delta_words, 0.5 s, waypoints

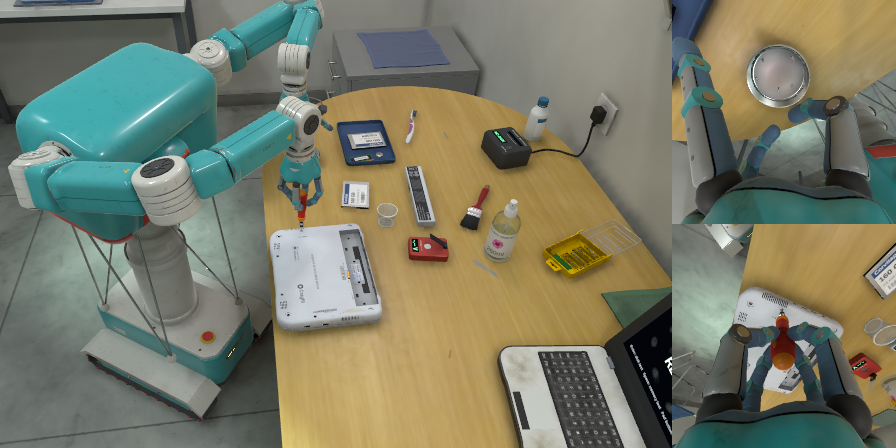R -52 797 897, 2 100 0, 98 -2 -21, 17, tips 0 -15 121, 14 0 122, 0 15 122, -16 0 122. L -84 837 1212, 0 100 0, 16 0 -99, 17, tips 0 15 111, 93 0 111, 0 -15 112, -96 0 108. Base. Camera 1674, 2 69 72, 100 -3 0

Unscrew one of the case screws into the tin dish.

R left 2 down 3 away 1 ccw 68 tipright 1 close 15t500529478i461507465m505460462r539508465 L right 1 close 1i503500497m500500500r500500500 B500500500
